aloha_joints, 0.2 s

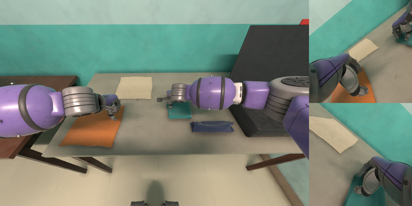R joints 103 32 -105 95 37 -62 82, 572 -93 38, 1 -5 -100, 100 2 1, 30, tips 16 26 124, 21 70 125, 4 72 125, -13 73 122. L joints 99 63 -90 133 37 -74 79, 448 181 123, 1 0 -100, -100 0 -1, 50, tips 15 -15 124, 21 -79 125, 4 -79 125, -13 -80 122. Torso joints 438. Base. Head 0 49. Camera 162 0 519, 66 0 -75, 0 -100 0
[1.720, 1.097, -1.579, 2.326, 0.647, -1.293, 1.370, 0.52, 0.015, -0.015, 0.124, 0.021, -0.079, 0.125, 0.004, -0.079, 0.125, -0.013, -0.080, 0.122, 1.799, 0.564, -1.831, 1.667, 0.638, -1.081, 1.428, 0.31, 0.016, 0.026, 0.124, 0.021, 0.070, 0.125, 0.004, 0.072, 0.125, -0.013, 0.073, 0.122, 0.438, 0.000, 0.000, 0.000, 0.001, 0.852]

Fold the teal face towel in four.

[1.721, 1.098, -1.578, 2.327, 0.647, -1.293, 1.370, 0.52, 0.015, -0.014, 0.124, 0.021, -0.079, 0.125, 0.004, -0.079, 0.125, -0.013, -0.080, 0.122, 1.777, 0.547, -1.832, 1.644, 0.617, -1.090, 1.446, 0.37, 0.015, 0.021, 0.124, 0.021, 0.072, 0.125, 0.004, 0.073, 0.125, -0.013, 0.073, 0.122, 0.438, 0.000, 0.000, 0.000, 0.002, 0.851]
